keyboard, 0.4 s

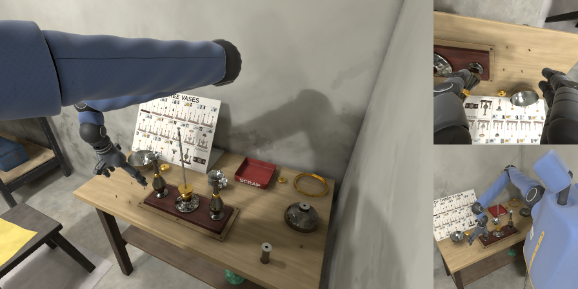R -379 629 751, 9 95 29, -92 -4 39, 147, tips 0 -85 177, 15 84 178, -15 84 178. Base. Camera 1493, -1 54 84, 100 2 0

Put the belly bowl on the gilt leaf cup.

> a33 f2 w86 k1 e4
